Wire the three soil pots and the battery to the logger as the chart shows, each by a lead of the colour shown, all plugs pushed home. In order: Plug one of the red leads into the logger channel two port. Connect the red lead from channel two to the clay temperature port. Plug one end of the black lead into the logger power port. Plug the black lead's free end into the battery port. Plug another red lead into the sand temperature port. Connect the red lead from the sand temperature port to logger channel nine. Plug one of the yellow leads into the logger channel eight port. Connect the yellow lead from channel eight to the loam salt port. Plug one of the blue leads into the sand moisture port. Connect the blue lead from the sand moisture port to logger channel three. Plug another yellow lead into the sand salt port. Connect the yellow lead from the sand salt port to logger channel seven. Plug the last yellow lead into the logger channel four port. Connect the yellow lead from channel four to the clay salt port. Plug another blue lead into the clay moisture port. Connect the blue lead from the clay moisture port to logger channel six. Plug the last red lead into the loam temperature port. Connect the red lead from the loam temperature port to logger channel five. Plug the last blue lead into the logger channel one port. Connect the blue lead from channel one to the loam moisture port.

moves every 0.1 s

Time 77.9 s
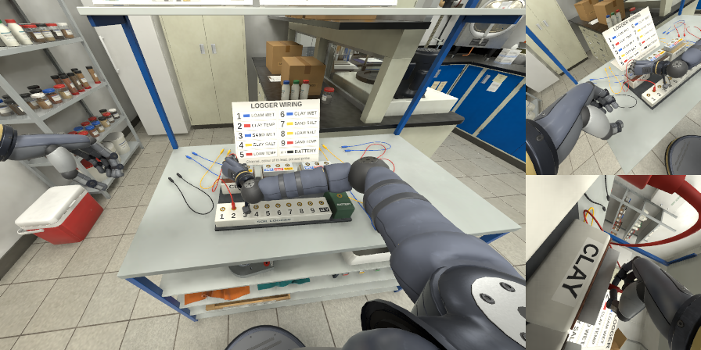C542 R474611390515523596402493517000t516536606i519556608m506545563r490543556l478542551e567575334 L416566320534594494483500402026t515474624i521433625m504433625r488432622l472430609e367559234 E481543

R500511499
R501512500
hold
Rt504517490i504484489
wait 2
R501507500t503509496i502491495
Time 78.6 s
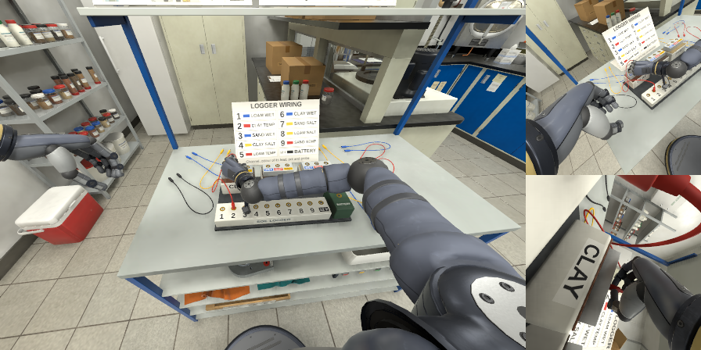C542 R474611390515523596402493517000t515536605i519556608m506545563r490543556l478542551e566576334 L416566320534594494483500402026t515474624i521433625m504433625r488432622l472430609e366559235 E481543

R501504500t501500500i500499500
R501504500t501498500i500501500
Rt500497501i499502500
Rt501496501i500503499
R501500499t500493501i499507499m500499503r500499502l500499501
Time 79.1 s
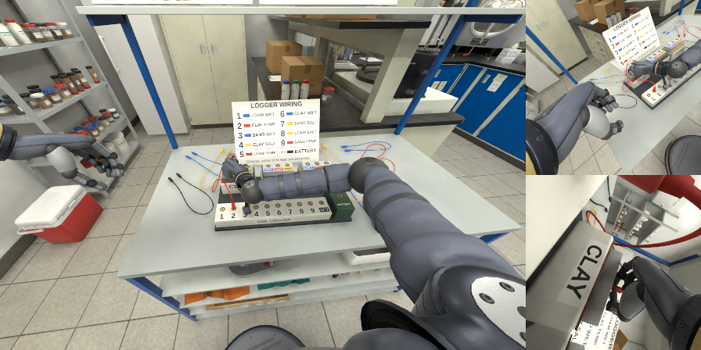C542 R474612390515524596402494517006t515532607i518560608m506545563r490543556l478542551e567575333 L416566320534594494483500402026t515474624i521433625m504433625r488432622l472430609e367559234 E481543

R500497495t501496500i499507499m500499507r501497503l501497503e500496501
R498495491t502499499i499504500m500498507r500498506l500499504e497494502
R497492487t502501500m500500506r500499504l500499503e498497501
R497490483m500500504l501499505e498497501
R497484482m500500503r500501504e498493502
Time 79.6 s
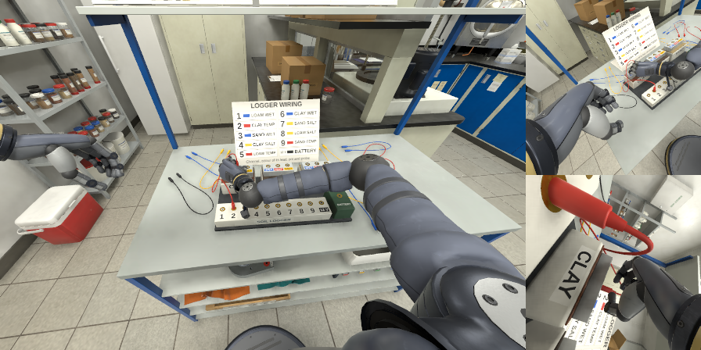C542 R473609384515524596402494517011t517529606i517565607m506544572r490540561l478539556e567573334 L416566320534594494483500402026t515474624i521433625m504433625r488432622l472430609e367559234 E481543

R497476483t500497500i499503500m500500502l501500504e499491502
R497467486i500503500r500500502l500500502e500486503
R498459491r500500502e501479504
R499455495i500501500m500500501r500499501
R501456499
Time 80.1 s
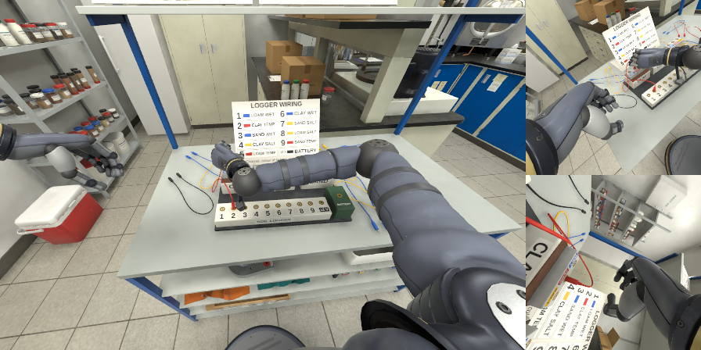C542 R472587377515524596402494517015t517526606i517568608m506543574r490540566l479539559e567564336 L416566320534594494483500402026t515474624i521433625m504433625r488432622l472430609e367559234 E481543

R504463501499502501500
R506472503499503502500
R504485502
hold
hold
hold
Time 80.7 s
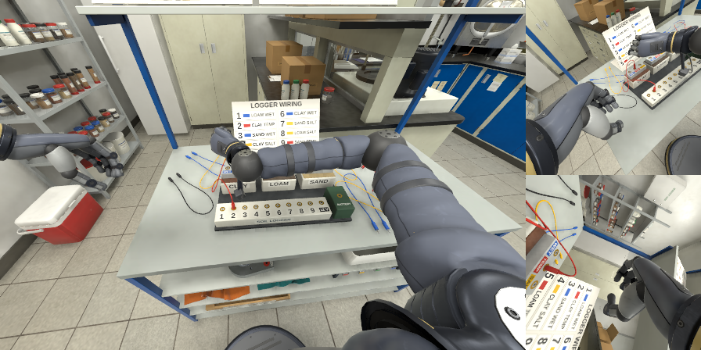C542 R474577378517525595402492520015t517526606i517568608m506543574r490540566l479539559e569558336 L416566320534594494483500402026t515474624i521433625m504433625r488432622l472430609e367559234 E481543

B500500502
B500500507
B500500514
B500500522
L499500499 B500500529
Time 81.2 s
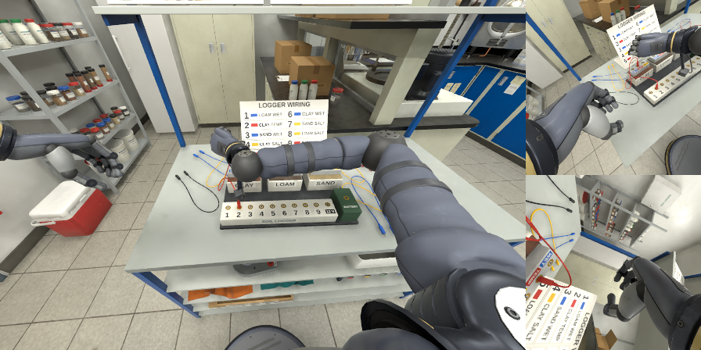C542 R474577378517525595402492520015t517526606i517568608m506543574r490540566l479539559e568558336 L416566320533594494483500402026t515474624i521433625m504433625r488432622l472430609e366559234 E481543

R498500499 B500500536
L499500499 B500500543
B500500549
B500500554
B500500559
